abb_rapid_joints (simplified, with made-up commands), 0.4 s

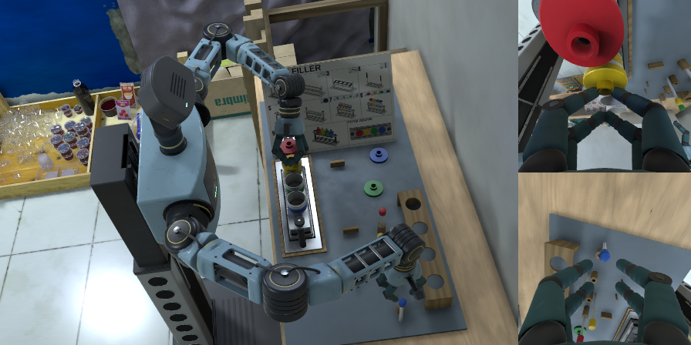R joints 105 46 -119 79 -76 75 14, 550 -298 175, 0 0 -100, -97 -25 0, 30, tips 18 -23 131, 19 23 131, -19 24 131, -19 -24 131. L joints 60 75 -67 133 -72 68 35, 323 131 207, -14 -56 -82, 96 -26 1, 14, tips 19 16 130, 19 -14 129, -19 -5 126, -19 6 127. Torso joints 740. Base. Camera 335 -988 1601, -6 62 -79, 99 -8 -14
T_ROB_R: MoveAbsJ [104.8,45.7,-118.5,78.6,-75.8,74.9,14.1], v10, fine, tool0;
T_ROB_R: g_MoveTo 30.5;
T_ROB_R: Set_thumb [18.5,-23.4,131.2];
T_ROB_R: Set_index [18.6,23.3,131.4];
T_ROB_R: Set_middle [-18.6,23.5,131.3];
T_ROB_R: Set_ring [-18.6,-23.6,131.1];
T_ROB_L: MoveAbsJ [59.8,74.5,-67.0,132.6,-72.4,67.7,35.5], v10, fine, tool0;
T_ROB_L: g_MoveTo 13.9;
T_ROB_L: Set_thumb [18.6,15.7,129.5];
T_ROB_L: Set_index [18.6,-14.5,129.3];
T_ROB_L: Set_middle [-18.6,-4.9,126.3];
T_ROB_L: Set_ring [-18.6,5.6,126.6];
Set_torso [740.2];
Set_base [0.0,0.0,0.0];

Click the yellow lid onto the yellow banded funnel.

T_ROB_R: g_MoveTo 30.3;
T_ROB_R: Set_index [18.6,23.5,131.4];
T_ROB_R: Set_middle [-18.6,23.7,131.3];
T_ROB_R: Set_ring [-18.6,-23.7,131.1];
T_ROB_L: MoveAbsJ [59.7,74.5,-67.0,132.6,-72.5,67.5,35.4], v10, fine, tool0;
T_ROB_L: g_MoveTo 18.2;
T_ROB_L: Set_thumb [18.6,18.6,129.7];
T_ROB_L: Set_index [18.6,-17.8,129.6];
T_ROB_L: Set_middle [-18.6,-8.2,126.6];
T_ROB_L: Set_ring [-18.6,9.0,126.9];
Set_base [0.0,0.1,0.0];
